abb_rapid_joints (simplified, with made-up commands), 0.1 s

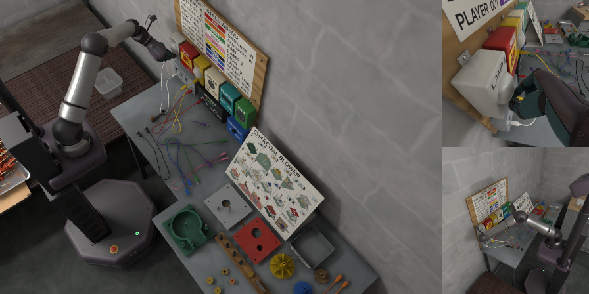R joints -29 57 8 64 119 -75 -10, 677 201 207, 61 -8 -79, -12 -99 0, 0, tips 14 38 124, 16 58 126, 6 45 62, -11 43 56, -22 42 51. Torso joints 754. Base. Camera 27 -1000 1634, 32 39 -87, 79 -61 1
MoveAbsJ [-29.4,57.1,8.0,63.8,119.5,-75.3,-10.4], v10, fine, tool0;
g_MoveTo 0.0;
Set_thumb [13.8,37.9,123.7];
Set_index [15.7,57.8,125.8];
Set_middle [6.2,45.3,62.4];
Set_ring [-10.5,43.3,55.5];
Set_little [-22.0,42.0,50.9];
Set_torso [754.0];
Set_base [0.0,0.0,0.0];

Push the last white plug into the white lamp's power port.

MoveAbsJ [-29.3,57.8,7.9,62.7,119.2,-74.9,-10.7], v50, fine, tool0;
g_MoveTo 0.2;
Set_thumb [18.1,65.5,111.2];
Set_index [21.8,28.0,110.7];
Set_middle [6.2,45.3,62.3];
Set_ring [-10.8,43.7,55.3];
Set_little [-21.4,41.3,51.2];
Set_base [0.1,0.0,0.0];
